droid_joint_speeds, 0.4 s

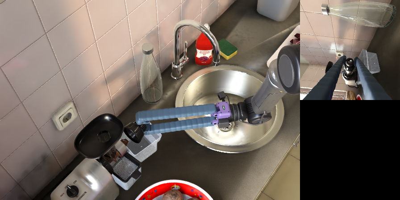R joints 59 72 93 94 88 -74, 767 -423 157, 89 45 -2, -2 0 -100, 46. Torso joints 316. Camera 423 185 1245, 27 -53 -81, -93 -37 -7

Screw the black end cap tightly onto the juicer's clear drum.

[0.00, 0.00, 0.02, 0.01, 0.00, 0.00, 0.81, 0.000]
